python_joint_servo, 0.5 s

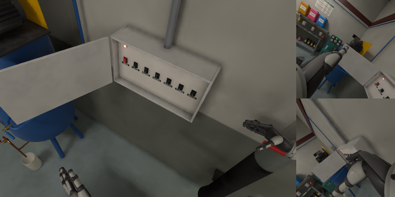R joints 45 116 25 119 -39 36 -92, 401 -172 1501, 20 97 -15, 98 -20 1, 81, tips 13 -10 103, 18 89 104, 3 90 105, -11 90 102, -24 88 86. L joints 51 102 38 125 82 -89 128, 391 355 1484, 90 -37 -21, -38 -92 -2, 28, tips 56 -81 65, 22 -118 85, 3 -124 90, -14 -118 85, -32 -100 76. Torso joints 217. Camera 212 285 2014, 60 -21 -77, -23 -97 9
right.servo_j([0.789, 2.030, 0.434, 2.080, -0.682, 0.635, -1.603])
right.gripper.move(0.081)
right.move_thumb(0.013, -0.010, 0.103)
right.move_index(0.018, 0.089, 0.104)
right.move_middle(0.003, 0.090, 0.105)
right.move_ring(-0.011, 0.090, 0.102)
right.move_little(-0.024, 0.088, 0.086)
left.servo_j([0.886, 1.788, 0.671, 2.183, 1.429, -1.559, 2.241])
left.gripper.move(0.028)
left.move_thumb(0.056, -0.081, 0.065)
left.move_index(0.022, -0.118, 0.085)
left.move_middle(0.003, -0.124, 0.090)
left.move_ring(-0.014, -0.118, 0.085)
left.move_little(-0.032, -0.100, 0.076)
torso.move(0.217)

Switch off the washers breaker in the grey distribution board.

left.gripper.move(0.000)
left.move_thumb(0.032, -0.068, 0.079)
left.move_index(0.025, -0.096, 0.100)
left.move_middle(0.004, -0.033, 0.064)
left.move_ring(-0.009, -0.032, 0.068)
left.move_little(-0.021, -0.037, 0.069)
